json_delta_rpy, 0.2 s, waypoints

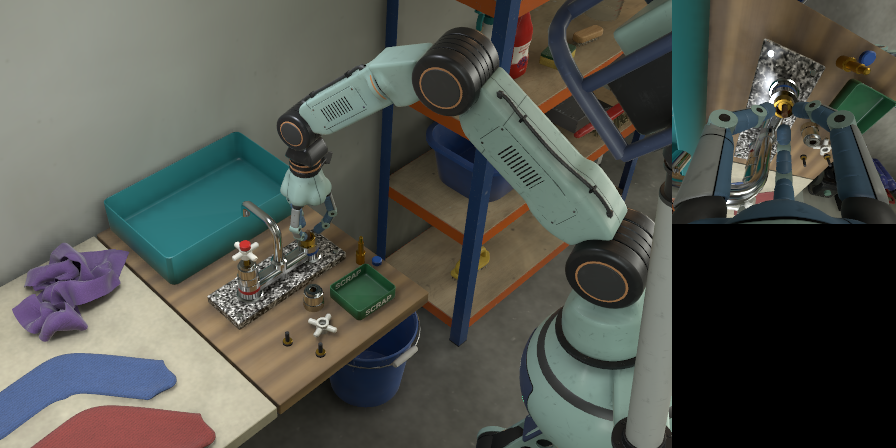R 512 -183 99, 0 0 -100, -75 66 0, 24, tips 0 -20 146, 17 10 147, -17 10 146. Base. Camera 181 983 1226, 17 -72 -68, -97 -23 0

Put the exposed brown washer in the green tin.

{"arm": {"position": {"x": 0.0, "y": 0.0, "z": -7.0}, "rotation": {"roll": -0.1, "pitch": 0.0, "yaw": 0.0}, "thumb": {"thumb_x": 0.0, "thumb_y": -0.1, "thumb_z": -0.6}, "index": {"index_x": -0.4, "index_y": -0.3, "index_z": -0.8}, "middle": {"middle_x": -0.3, "middle_y": 0.8, "middle_z": -0.3}}, "base": {"forward": -0.1, "left": 0.0, "turn_left": 0.0}}
